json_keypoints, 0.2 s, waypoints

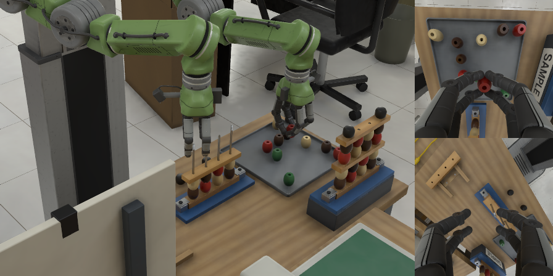R 492 -70 204, 0 1 -100, -79 61 1, 45, tips 18 -31 147, 18 31 146, -18 31 146, -18 -31 146. L 494 257 101, 1 0 -100, 100 1 1, 1, tips 19 9 146, 18 -7 145, -18 -8 145, -18 8 146. Base. Camera 1361 -853 1019, -60 57 -57, 67 74 3
{"right": {"points": [492.1, -70.7, 323.7, 517.7, -90.0, 203.5, 466.0, -50.0, 203.8], "thumb": [18.4, -30.5, 146.9], "index": [18.4, 30.8, 146.2], "middle": [-18.4, 30.8, 146.2], "ring": [-18.4, -30.7, 146.1]}, "left": {"points": [492.8, 256.8, 221.0, 504.5, 257.2, 101.1, 483.9, 257.0, 100.9], "thumb": [18.8, 9.3, 145.7], "index": [18.4, -7.3, 145.5], "middle": [-18.4, -7.6, 145.4], "ring": [-18.4, 8.1, 145.5]}, "base": [0.0, 0.0, 0.000]}

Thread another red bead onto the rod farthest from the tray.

{"right": {"points": [497.1, -85.1, 319.1, 519.9, -109.1, 199.2, 474.9, -61.4, 199.0], "index": [18.4, 30.9, 146.0], "middle": [-18.4, 30.9, 146.1], "ring": [-18.4, -30.8, 146.1]}, "left": {"points": [491.1, 212.9, 253.3, 501.4, 213.0, 133.3, 481.4, 212.9, 133.3], "thumb": [18.7, 8.7, 145.5], "index": [18.4, -6.2, 144.9], "middle": [-18.4, -6.9, 145.2], "ring": [-18.4, 6.1, 145.5]}}
